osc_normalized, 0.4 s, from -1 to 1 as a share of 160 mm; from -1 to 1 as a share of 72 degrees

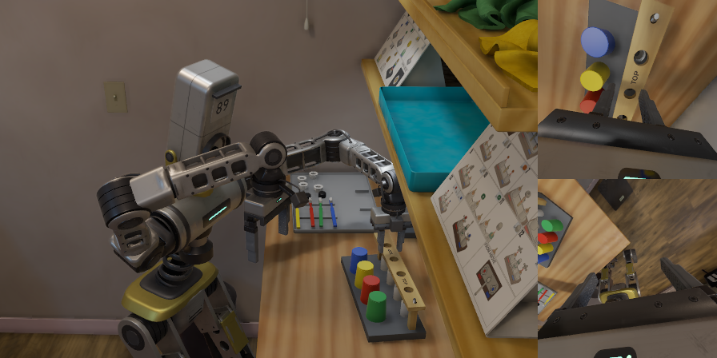R 367 -167 1230, 0 0 -100, 0 -100 0, 110. L 464 318 975, 1 1 -100, 79 62 1, 42. Base. Camera 936 -1092 1932, -47 76 -46, 85 52 -1

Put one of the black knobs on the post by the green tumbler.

[0.000, 0.000, 0.000, 0.000, 0.000, 0.000, -1.00, -0.445, 0.421, 0.020, -0.005, 0.002, 0.043, 0.24, 0.000, 0.000, 0.000]
